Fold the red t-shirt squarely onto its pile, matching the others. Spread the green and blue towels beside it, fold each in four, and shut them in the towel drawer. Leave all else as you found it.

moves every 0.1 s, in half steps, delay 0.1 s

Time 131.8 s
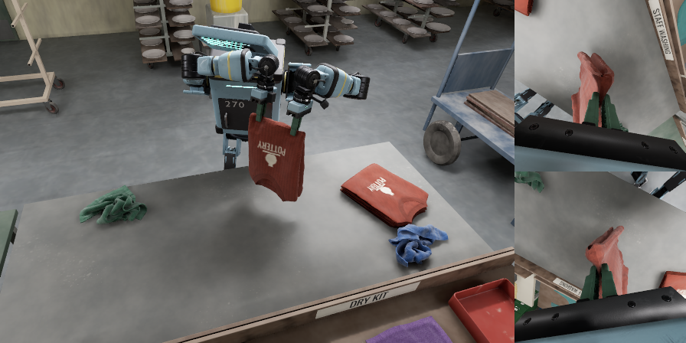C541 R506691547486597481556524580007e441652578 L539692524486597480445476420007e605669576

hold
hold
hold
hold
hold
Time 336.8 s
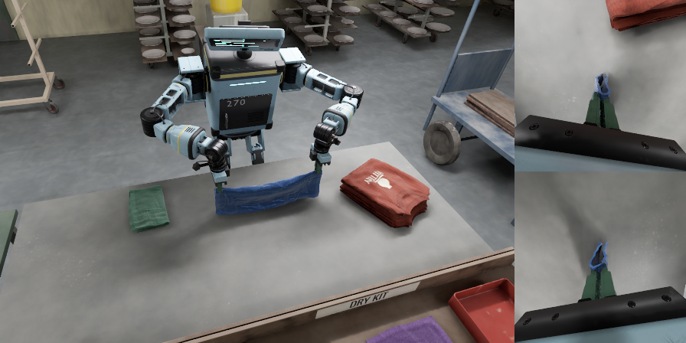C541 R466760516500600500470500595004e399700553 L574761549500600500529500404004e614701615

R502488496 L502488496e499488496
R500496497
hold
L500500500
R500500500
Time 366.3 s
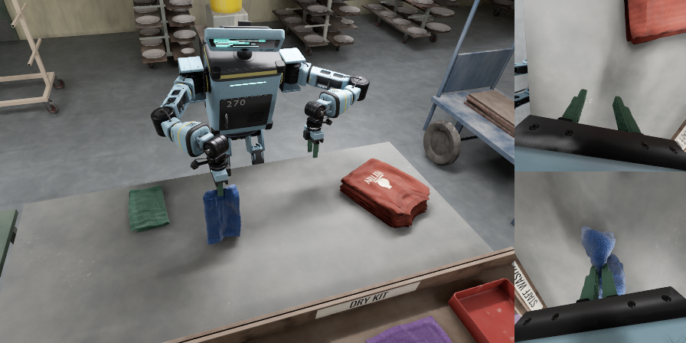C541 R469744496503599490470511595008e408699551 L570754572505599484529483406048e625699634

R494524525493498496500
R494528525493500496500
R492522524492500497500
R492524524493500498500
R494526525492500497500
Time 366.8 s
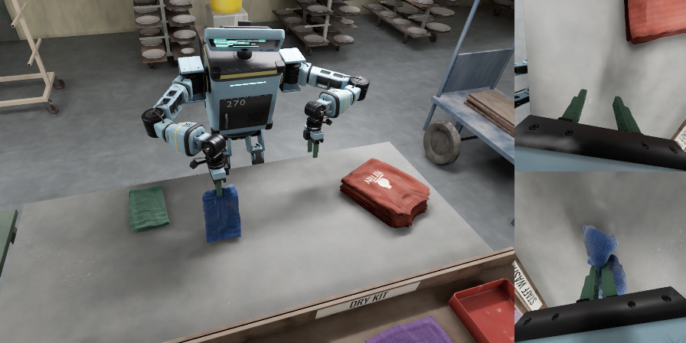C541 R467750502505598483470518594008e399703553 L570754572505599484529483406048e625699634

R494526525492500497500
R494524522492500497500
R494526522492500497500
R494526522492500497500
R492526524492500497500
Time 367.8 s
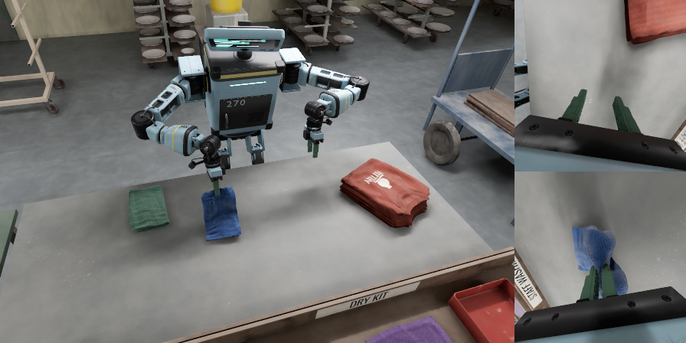C541 R463765516511594467471534589008e385710561 L570754572505599484529483406048e625700634

R494526522489500497500
R495524524489500497500
R494526525490500495500e483506514
R494526522490500495500e483506514
R494524522489500497500
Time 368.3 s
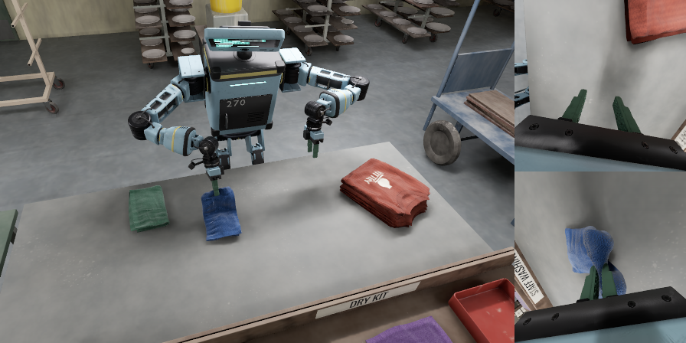C541 R461773522514590458473544586008e380713565 L570754572505599484529483406048e625699634

R492526524489500497500
R492526524489500497500
R492524524490500495500
R494524525490500495500
R494522525489500497500
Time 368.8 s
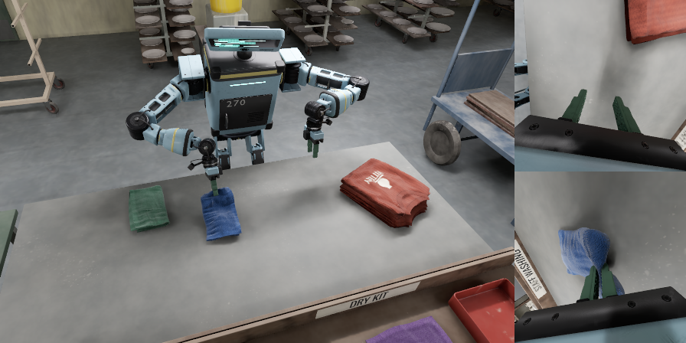C541 R459780528517585450474553581008e376718569 L570754572505599484529483406048e625699634

R494522525489500497500
R492524527489500497500
R492524527490498495500
R492522527490500495500
R493520528489500497500
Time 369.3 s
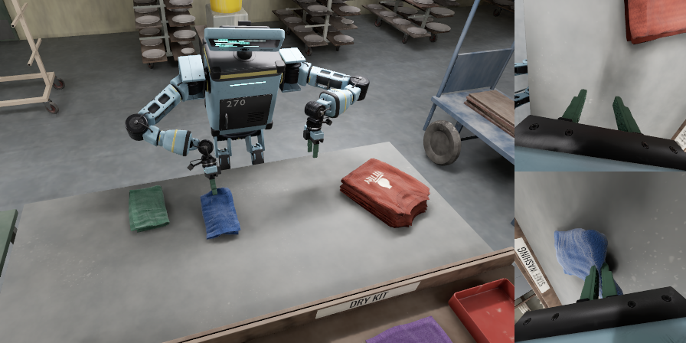C541 R457786535519579442476562575008e373723574 L570754572505599484529483406048e625699634

R493520528489500497500
R491518528489500497500
R491516531490500498500
R491514531493500498500
R492512529494500497500
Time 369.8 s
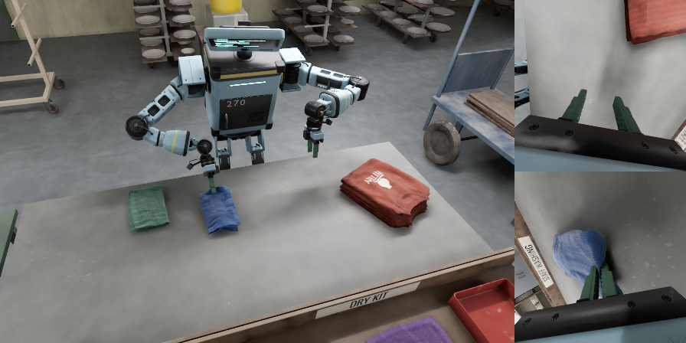C541 R455790543521573435477568570008e370728579 L570754572505599484529483406048e625699634

R494510525496500498500
R495506518496500498500
R497504511
hold
hold
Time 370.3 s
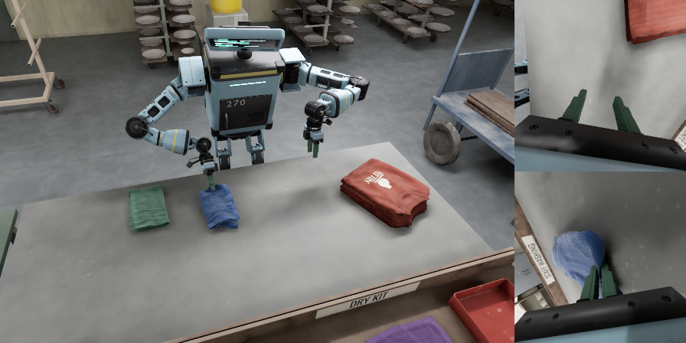C541 R454792548522571433478571567008e369729581 L570754572505599484529483406048e625699634

hold
L493502493499500501503
L485506487500500503506
L473510474501500507500
L460512461501502510506
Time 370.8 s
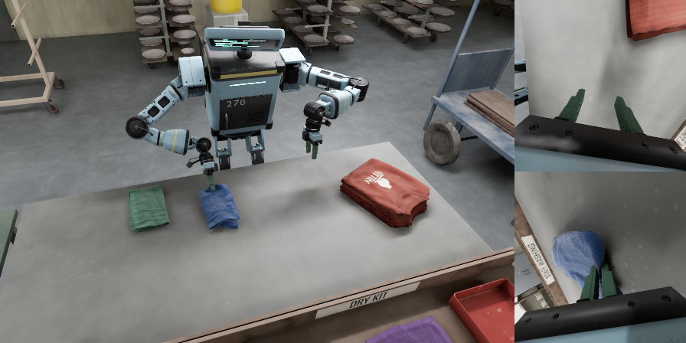C541 R454792548522571433478571567008e369729581 L566756568501599484529484406060e623701630

L451516450501502510500
L444520443501502513505e466510444
L441520440500502514500
L442518442500502514506
L442520444501500513500
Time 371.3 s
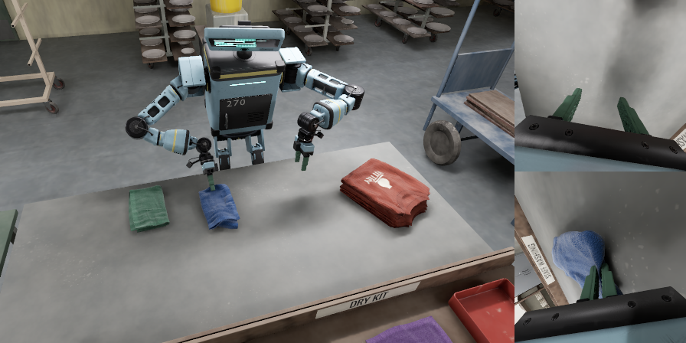C541 R454792548522571433478571567008e369729581 L552761554490598485529488405071e614704615

L441520443501500513505
L442518442500502514500
L442520442500502514506
L442520442500502514500
L440520442500502514505e448516459
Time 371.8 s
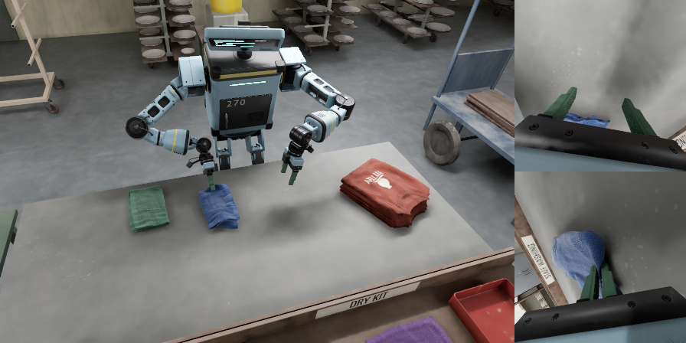C541 R454792548522571433478571567008e369729581 L536766538477596487529494405082e601711603

L441518443500502514500e445512462
L441518443501502513506
L442518442501502513500
L445520445501500513504
L449516449498500513500
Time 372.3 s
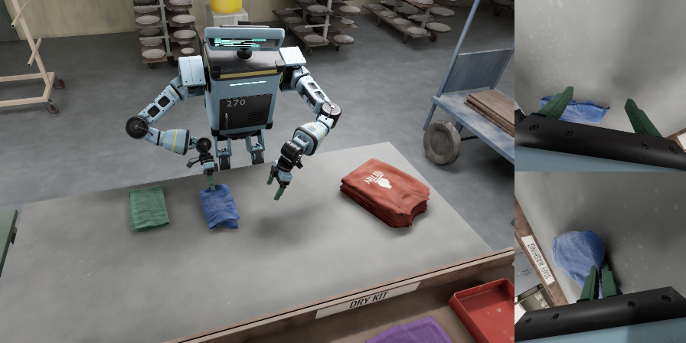C541 R454792548522571433478571567008e369729582 L518772521464593488528499404097e583715593

L456514456498502510500
L468510469498500507500
L479504481500500506500
hold
hold
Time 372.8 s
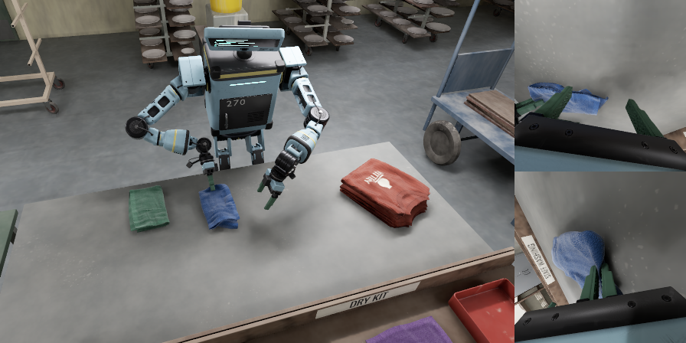C541 R454792548522571433478571567008e369729582 L512774516459591489527500404097e572718589

hold
R500496497501500501500 L503498500
R502492493504500502500 L506494503
R505482485507500502500 L510484507
R506476478510500505500 L515478513
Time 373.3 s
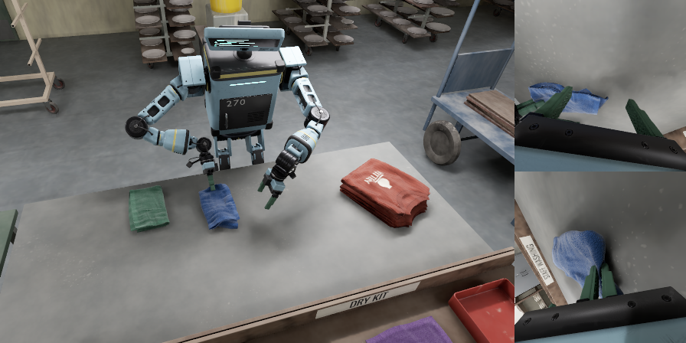C541 R455790545521574436477567570008e369727580 L513771517459591488527500404097e574717589

R508470473513500505500e511472473 L518472516
R511466471515500505500 L519470518
R509464469515500505500 L519468518e534480510
R511462471517500506500 L519468518
R509462472517500506500 L519470518
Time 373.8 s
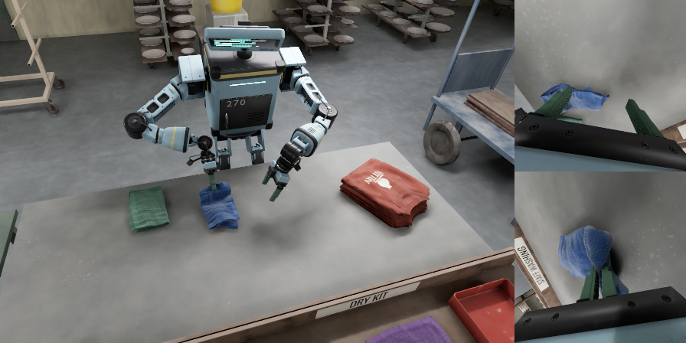C541 R457781538517582446475557578008e372720573 L518764521459591488527500404097e583713592

R511462473517500506500 L519472518
R509460475517500506500 L518470516
R508460476518502505500 L516470517
R509458478518502505500 L516470517
R509458478517500506500 L516472517
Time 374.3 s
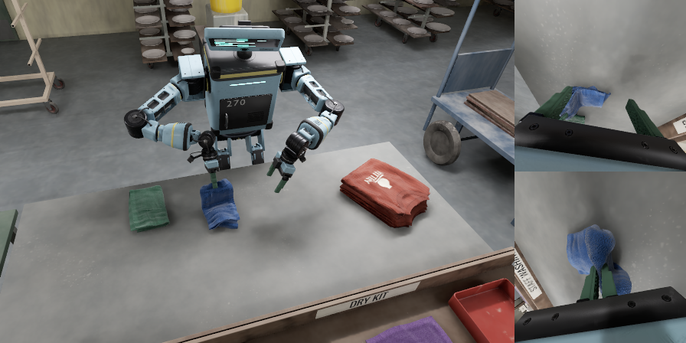C541 R459770532513591460473542587007e377713567 L523756526459591488528500404097e590710595

R511458479517500506500 L515472516
R509458480515500505500 L517472515
R508456482514500506500 L514472515
R508454482513500505500 L514472515
R509456483514500503500 L514474515
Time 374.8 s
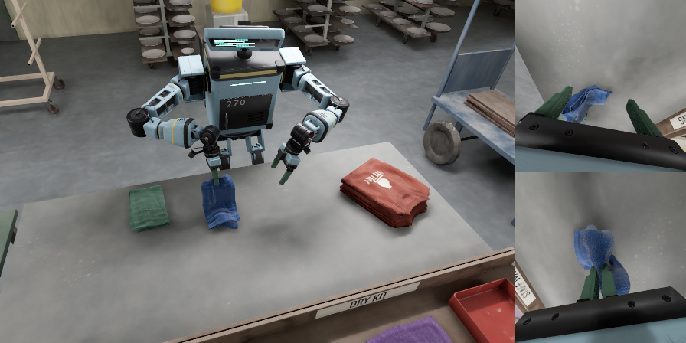C541 R462758527508596473470528591007e383707562 L527748530459591488527500404097e596707598

R510454482515500505500 L514474515
R510454485514500506500 L514474515
R510454485513500505500 L514474515e517482509
R509454486513500505500e529470484 L512474513
R507452487513502505500 L511476514
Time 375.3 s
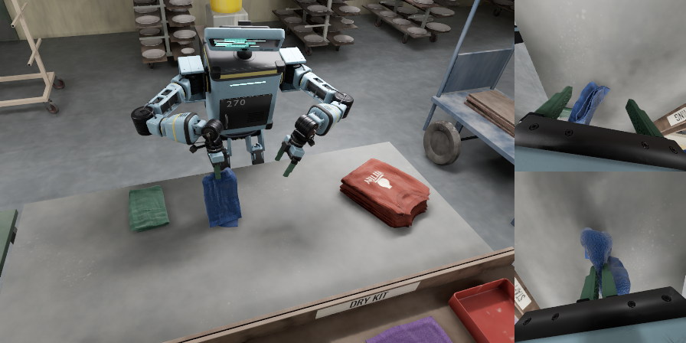C541 R465744522504599487469513594007e391701557 L531740534459591488527500404097e600703601

R509450489513502505500 L512474513
R510454490515500505500 L511478512
R509456489513500505500 L510478510
R506462492510500505500 L507482510
R504476496507500502500 L504488507
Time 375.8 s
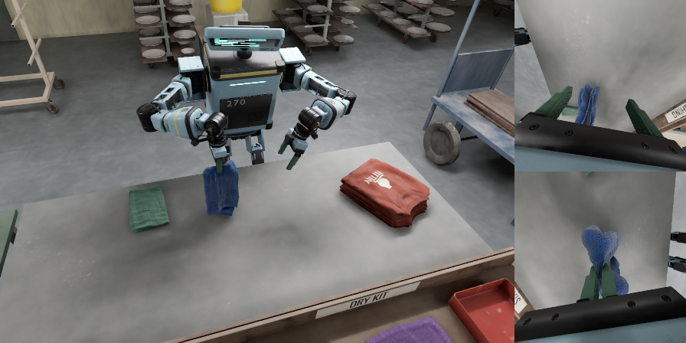C541 R467733520500600498469502595007e399695553 L534735537459591488527500404097e603700603

R503484497504500502500 L503492503
hold
hold
hold
hold
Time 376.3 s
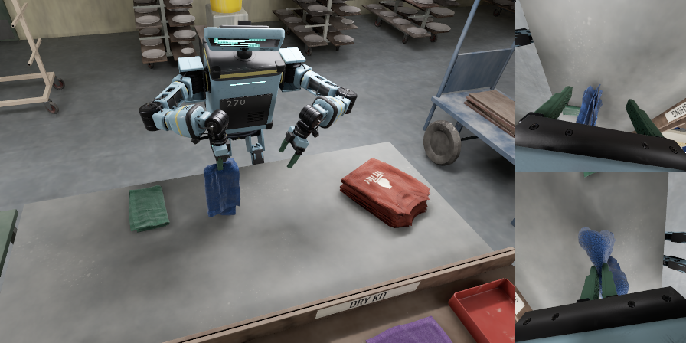C541 R467731520500600500469500595007e400694553 L534734537459591489527500404097e603700603

hold
R499500499
hold
hold
hold
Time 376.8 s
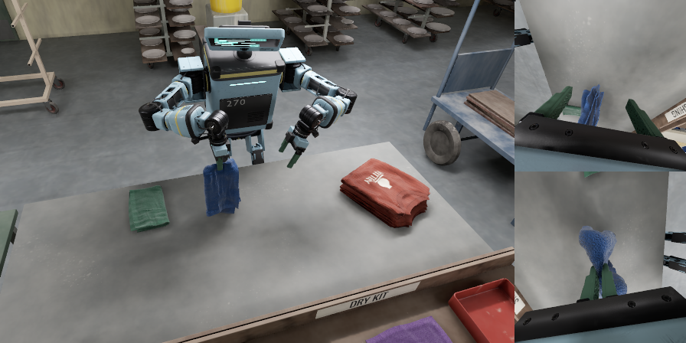C541 R467731519500600500469500595007e400694553 L534734537459591489527500404097e603700603

hold
hold
hold
hold
hold
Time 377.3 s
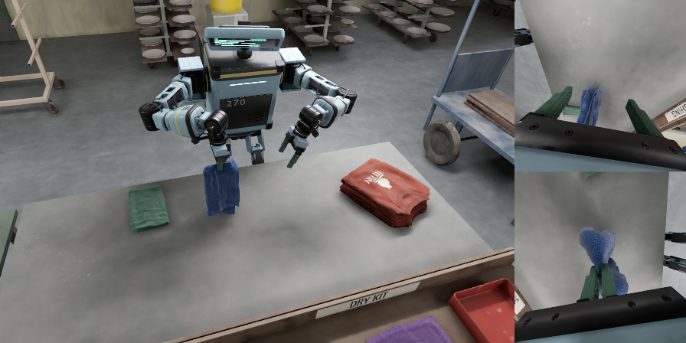C541 R467731519500600500469500595007e400694553 L534734537459591489527500404097e603700603

hold
hold
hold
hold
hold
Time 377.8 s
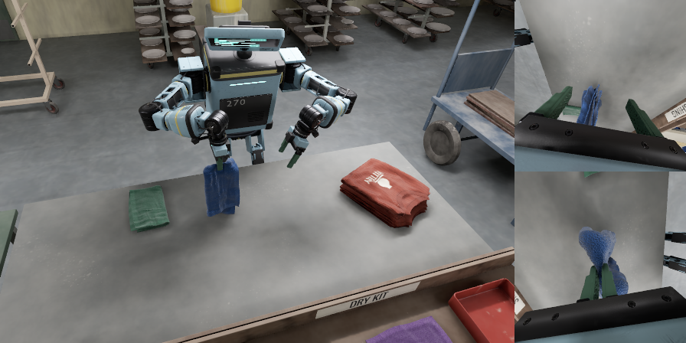C541 R467731519500600500469500595007e400694553 L534734537459591489527500404097e603700603

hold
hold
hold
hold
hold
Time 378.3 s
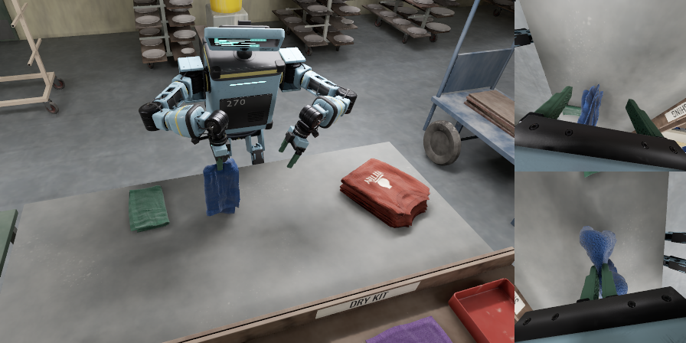C541 R467731519500600500469500595007e400694553 L534734537459591489527500404097e603700603

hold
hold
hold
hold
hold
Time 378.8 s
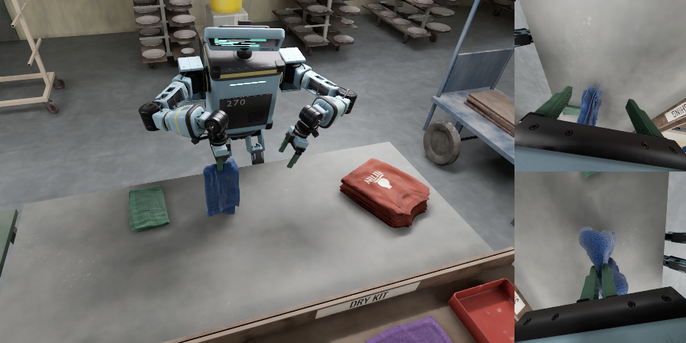C541 R467731519500600500469500595007e400694553 L534734537459591489527500404097e603700603

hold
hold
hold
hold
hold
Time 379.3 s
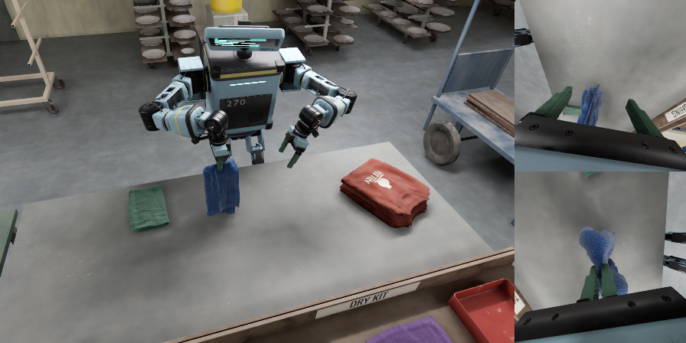C541 R467731519500600500469500595007e400694553 L534734537459591489527500404097e603700603

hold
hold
R501498501501504499500 L503500503499500499500
R503498503501510499500 L507500504
R504496502500518500500 L514502509499498496500
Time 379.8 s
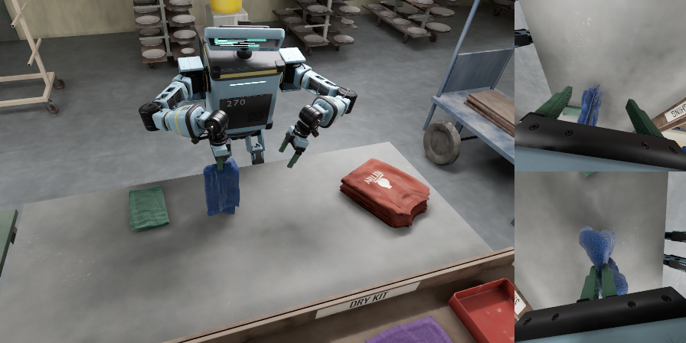C541 R467731520500600500473500596007e400694553 L535734538460591488527499404097e604700604

R508494503501526501500 L518502513497496494495
R511492503501532501500 L521502516496496493500
R514492503500536500500 L525504518496498493497
R514492503500540500500e509490497 L525504518496498493500
R513492505500540500500 L523504519497496491497
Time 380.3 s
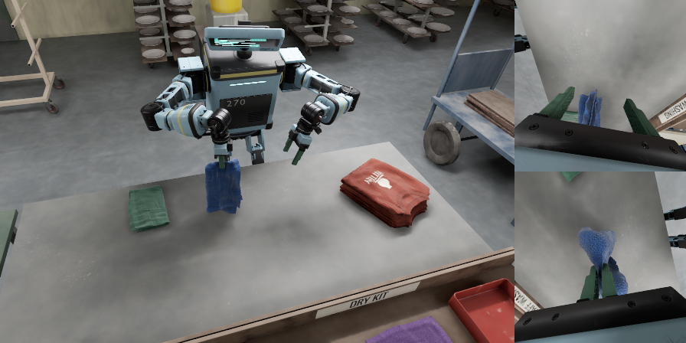C541 R470729520500600500503500600007e403693552 L541735542466593484530494405089e609699609

R513492505500538500500 L523502519497496491500
R514494503501538499500 L523502519496498493497
R514494503501538499500 L522504518496498493500
R514496503500538500500 L522506518497496491497
R515496505500540500500 L522504518496496490500
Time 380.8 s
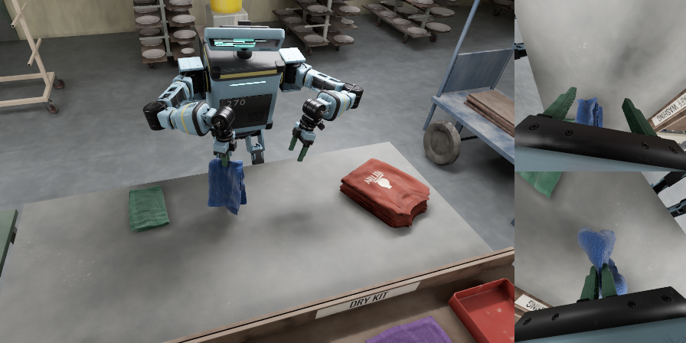C541 R474727521500600500538500592007e406692551 L547736547474594479532489406080e613699614

R515496505500540500500 L521504519495498491497
R515496505500538500500 L521504519496498493500e515490519
R515498505500538500500e510492499 L521504519496496493500
R515498505500538500500e510490499 L518504519
R515496505499538499500 L516504517500498497497
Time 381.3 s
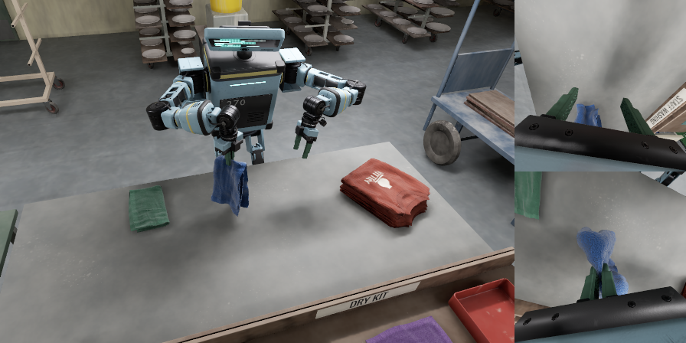C541 R479726523500600500571500570007e409690551 L553737553481595475534482408074e618697620

R517504506501540499500 L516508520500498497500
R518500508501540499500 L516504520499498499500
R518498508500540500500 L518504522
R518498508500538500500 L518506522500498500497
R518500508500538500500 L516506520497496500500
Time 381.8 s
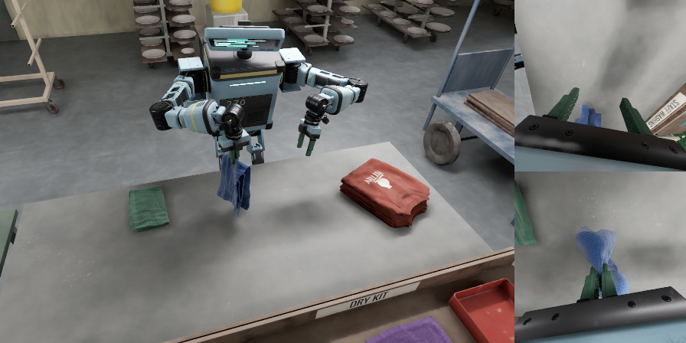C541 R484726525500600500592500540007e413691550 L558738558483595474536481409071e621698626

R518500508501538499500 L516506520
R518500508501538499500 L516506520500498500500
R518500510500540500500e513492499 L514506520500498500497
R518500510500540500500e513490499 L512508519499498499500
R518498510500538500500 L512506519499498499500
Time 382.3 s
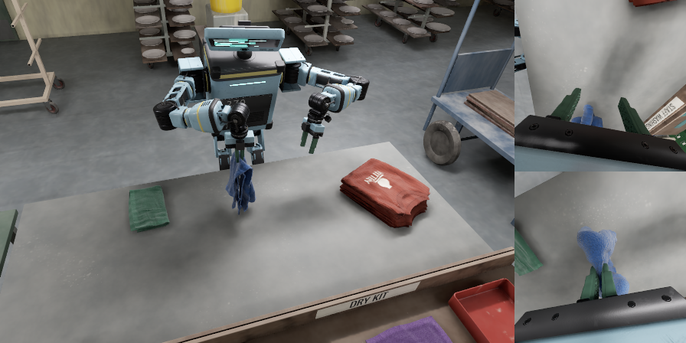C541 R488727527500600500600500508007e416690549 L562740563484595472538480410068e625699633

R517500509500538500500 L509506519500498500500
R517500509500538500500 L507506516500498500497
R517500509501540499500 L505506514500496500500
R517500509501540499500 L504506513
R517500509500538500500 L502506511499498499500
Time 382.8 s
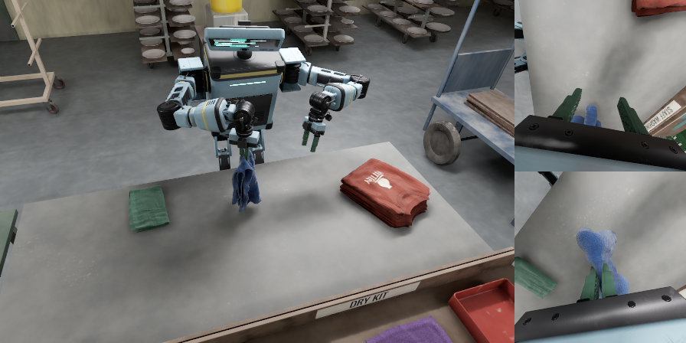C541 R493727529500600500596500471007e420690549 L563742567484595471540480411065e626699637

R518500510500538500500 L501506510496498498500
R517500512500538500500 L500504511497496500500
R517500512500540500500e511492500 L500504511499496499497
R517502512501540499500 L501506510499496499500
R517502512501538499500 L501506510497496500500
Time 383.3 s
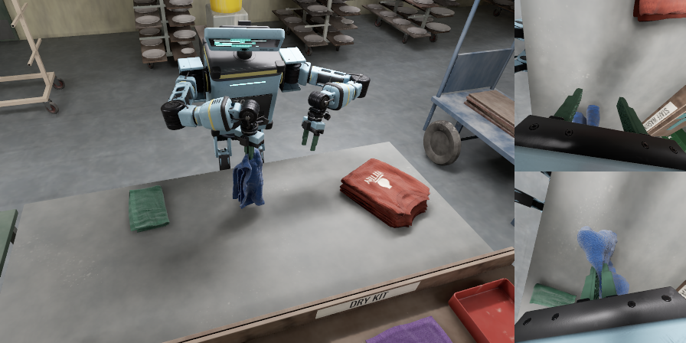C541 R497727532500600500579500439007e424689549 L564743570487594469542477412062e627700640

R515502513500538500500 L500504508
R512502513500536500500 L500502506499498499500
R505502509500522500500 L498502504499498499500
R503500503
hold
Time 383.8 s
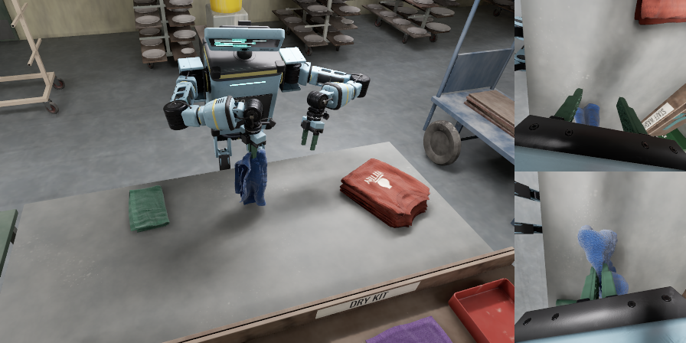C541 R500728535500600500562500422007e426689549 L563744572488594467544475414062e628700641

hold
hold
hold
R499500501500504500500 L500500500500500500497
R500502506500518500500 L501500501499498499497
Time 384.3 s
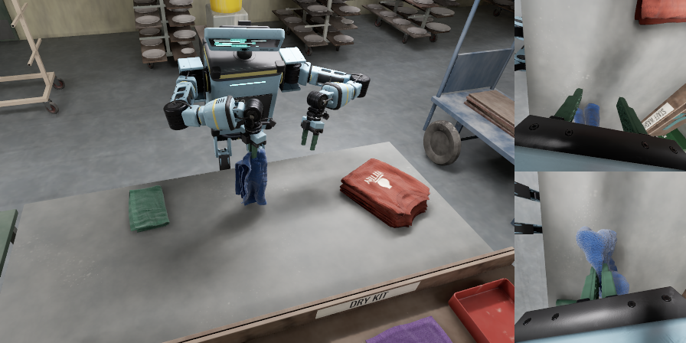C541 R500727535500600500562500421007e426689549 L563744572488594467544475414062e628700641

R501504513500530500500 L501502501499496499497
R495510524501526499500 L501502501
R488516531501514499500
R482522536500506500500e476506501 L499500501
R480524538
